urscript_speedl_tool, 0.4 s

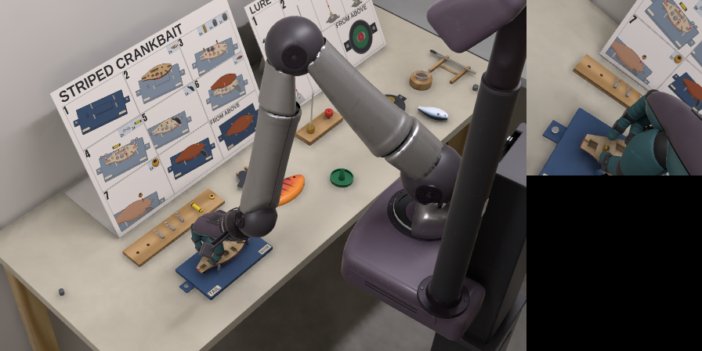R -108 1361 1094, -5 100 1, -72 -4 69, 7, tips 15 31 124, 15 62 126, 6 43 73, -9 40 65, -21 39 59. Base. Camera 1408, 0 71 70, 100 -1 0

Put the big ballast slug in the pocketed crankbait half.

speedl(in_tool([0.002, 0.003, -0.040, 0.00, 0.00, 0.00]), a=5)
rq_move(238)
set_thumb([0.000, 0.000, 0.000])
set_index([0.000, 0.000, 0.000])
set_middle([0.000, 0.000, 0.000])
set_ring([0.000, 0.002, 0.002])
set_little([0.000, 0.000, 0.000])
set_base([0.000, 0.000, 0.000])
